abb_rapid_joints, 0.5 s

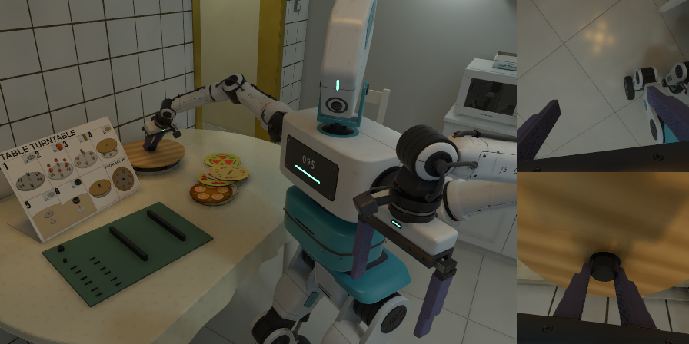R joints 14 99 -52 56 91 -36 48, 278 -909 83, 16 -58 -80, 96 28 0, 35. L joints 24 126 2 118 133 -98 24, 270 385 343, 0 0 -100, 0 -100 0, 128. Torso joints 307. Base. Camera 716 691 820, -47 -75 -47, -86 50 5
T_ROB_R: MoveAbsJ [14.2,98.9,-51.6,56.4,90.6,-35.7,47.9], vmax, fine, tool0;
T_ROB_R: g_MoveTo 34.8;
T_ROB_L: MoveAbsJ [24.2,126.3,2.1,117.9,133.5,-97.6,23.6], vmax, fine, tool0;
T_ROB_L: g_MoveTo 128.0;
Set_torso [307.2];
Set_base [0.0,0.0,0.0];

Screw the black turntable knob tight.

T_ROB_R: MoveAbsJ [15.9,94.8,-46.5,49.6,88.1,-38.2,42.6], vmax, fine, tool0;
T_ROB_R: g_MoveTo 23.8;
T_ROB_L: MoveAbsJ [24.3,126.2,1.9,117.9,133.4,-97.6,23.6], vmax, fine, tool0;
Set_base [0.0,0.1,0.0];
